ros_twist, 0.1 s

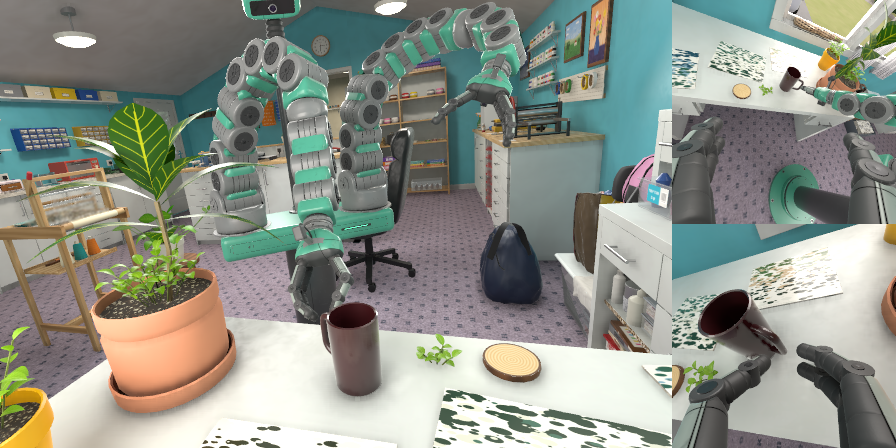R 663 -94 86, 71 -21 -67, -47 -85 -23, 28, tips 0 -23 145, 12 22 147, -12 22 147. L 547 294 350, 37 -65 -67, -62 -71 35, 126, tips 0 75 145, 12 -74 147, -12 -74 147. Camera 1196 -185 380, -94 23 -26, 27 96 -11

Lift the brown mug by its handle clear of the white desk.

right_twist: {linear: {x: 0.039, y: -0.015, z: -0.039}, angular: {x: 0.00, y: 0.00, z: 0.00}}
right_gripper: {position: 0.028}
right_thumb: {thumb_x: 0.000, thumb_y: 0.000, thumb_z: 0.000}
right_index: {index_x: 0.000, index_y: 0.000, index_z: 0.000}
right_middle: {middle_x: 0.000, middle_y: 0.000, middle_z: 0.000}
left_twist: {linear: {x: 0.000, y: 0.000, z: 0.000}, angular: {x: 0.00, y: 0.00, z: 0.00}}
left_gripper: {position: 0.126}
left_thumb: {thumb_x: 0.000, thumb_y: 0.000, thumb_z: 0.000}
left_index: {index_x: 0.000, index_y: 0.000, index_z: 0.000}
left_middle: {middle_x: 0.000, middle_y: 0.000, middle_z: 0.000}
